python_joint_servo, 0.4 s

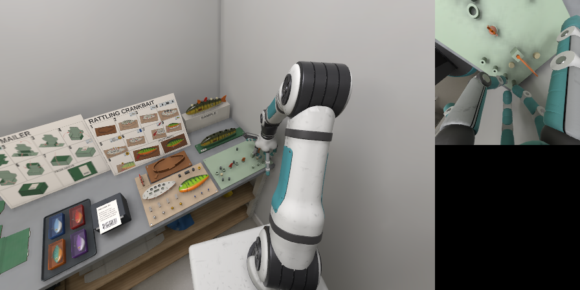R joints 22 33 111 -7 35 70, 525 -203 62, 1 -8 -100, 7 -99 8, 19, tips 0 -18 147, 113 -37 129, 10 14 147, -10 14 147, -110 -35 132. Torso joints 699. Base. Camera 17 166 814, 63 -16 -76, -25 -97 0
arm.servo_j([0.378, 0.570, 1.929, -0.121, 0.606, 1.224])
arm.gripper.move(0.019)
arm.move_thumb(0.000, -0.018, 0.147)
arm.move_index(0.113, -0.037, 0.129)
arm.move_middle(0.010, 0.014, 0.147)
arm.move_ring(-0.010, 0.014, 0.147)
arm.move_little(-0.110, -0.035, 0.132)
torso.move(0.699)
base.move(0.000, 0.000, 0.000)

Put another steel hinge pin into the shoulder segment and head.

arm.servo_j([0.389, 0.570, 1.946, -0.137, 0.590, 1.205])
arm.move_thumb(0.000, -0.017, 0.147)
arm.move_index(0.113, -0.037, 0.130)
arm.move_ring(-0.011, 0.014, 0.147)
arm.move_little(-0.113, -0.036, 0.129)
